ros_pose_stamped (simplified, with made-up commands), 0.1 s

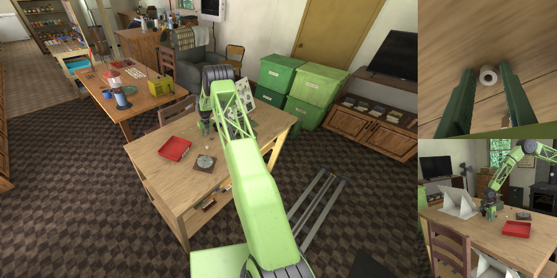R 1022 71 1, 0 0 -100, 34 -94 0, 32. Base. Head -8 43. Camera 22 183 892, 72 -10 -68, -14 -99 0
pose: {position: {x: 1.0222, y: 0.0711, z: 0.0008}, orientation: {x: -0.985, y: -0.174, z: 0.000, w: 0.000}}
gripper: {position: 0.0318}
base: {forward: 0.0000, left: 0.0000, turn_left: 0.000}
head: {pan: -0.140, tilt: 0.752}

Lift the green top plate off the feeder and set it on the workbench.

pose: {position: {x: 1.0222, y: 0.0711, z: 0.0208}, orientation: {x: -0.985, y: -0.174, z: 0.000, w: 0.000}}
head: {pan: -0.142, tilt: 0.751}
